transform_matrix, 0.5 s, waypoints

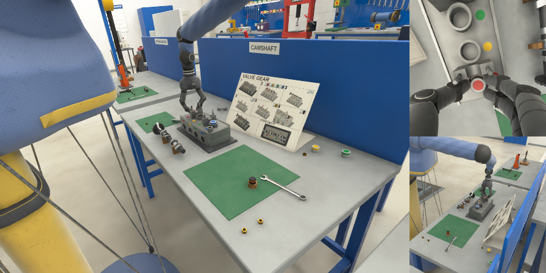R 674 52 121, 0 0 -100, -78 62 0, 23, tips 0 -25 176, 15 20 177, -15 21 177. Camera -130 -714 539, 66 58 -47, 62 -78 -10
matrix: -0.620 -0.785 0.003 0.674 -0.785 0.620 0.004 0.052 -0.005 0.000 -1.000 0.121; gripper: 0.023; thumb: 0.000 -0.025 0.176; index: 0.015 0.020 0.177; middle: -0.015 0.021 0.177

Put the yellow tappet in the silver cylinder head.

matrix: -0.620 -0.785 0.004 0.674 -0.785 0.620 0.004 0.051 -0.005 -0.001 -1.000 0.154; gripper: 0.032; thumb: 0.000 -0.027 0.176; index: 0.015 0.026 0.178; middle: -0.015 0.027 0.177
